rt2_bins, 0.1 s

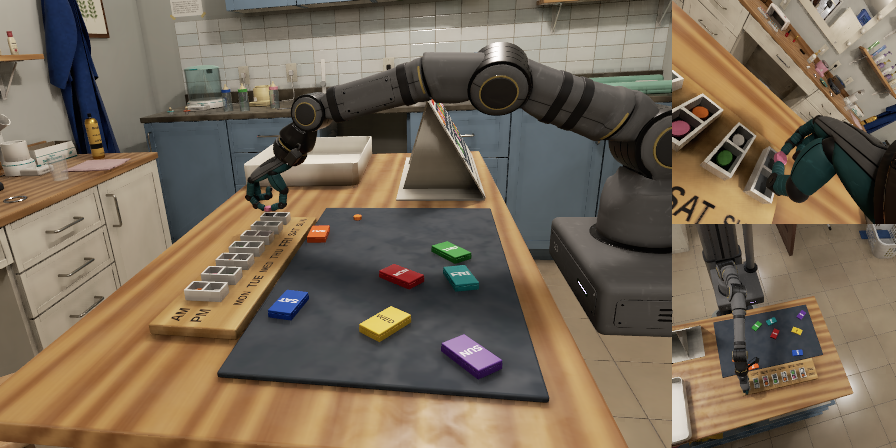R 712 -45 38, 0 0 -100, 98 -19 0, 6, tips 14 25 90, 15 50 92, 6 37 58. Base. Camera 417 822 332, 17 -92 -34, -99 -16 -6

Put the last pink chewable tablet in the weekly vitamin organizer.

0 128 129 126 128 128 128 248 128 128 128 128 128 128 128 128 128 128 128 128
